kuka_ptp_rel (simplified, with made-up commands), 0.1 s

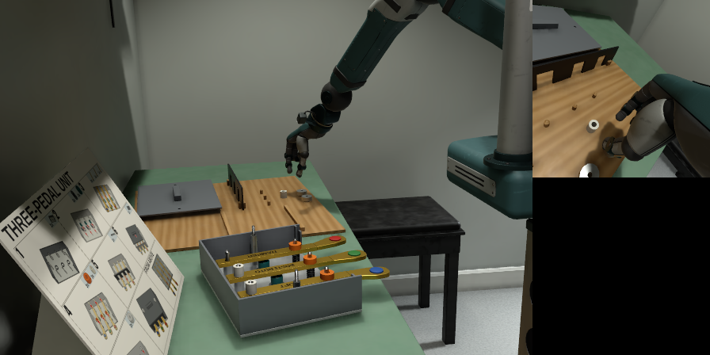R joints -36 50 91 1 20, 577 412 862, -8 19 -98, 94 35 -1, 17, tips 15 24 124, 15 69 126, 7 43 74. Torso joints 640. Base. Camera -911 671 1261, 96 -12 -27, -13 -99 -4

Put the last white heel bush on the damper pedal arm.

PTP_REL {A1 -0.01, A2 0.06, A3 -0.01, A4 -0.08, A5 0.07}
GRIP(16.9)
